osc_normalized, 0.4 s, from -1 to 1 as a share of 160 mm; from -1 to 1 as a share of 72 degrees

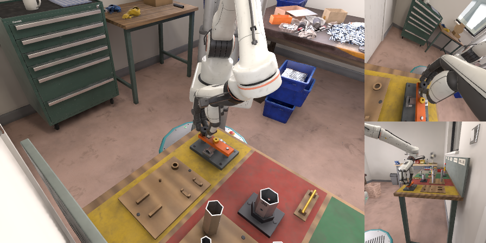R 543 -9 71, 0 -1 -100, -84 -55 1, 19, tips 20 46 176, 34 86 178, 9 86 178, -14 59 81, -31 59 73. Base. Camera 1096 -1 556, -76 -12 -64, -17 99 2

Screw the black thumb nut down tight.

[-0.002, 0.000, -0.002, -0.001, -0.002, -0.609, 0.94, 0.009, 0.037, -0.017, -0.003, -0.019, -0.007, 0.001, -0.023, -0.007, -0.004, 0.014, -0.007, -0.002, 0.004, -0.006, 0.000, 0.000, 0.000]
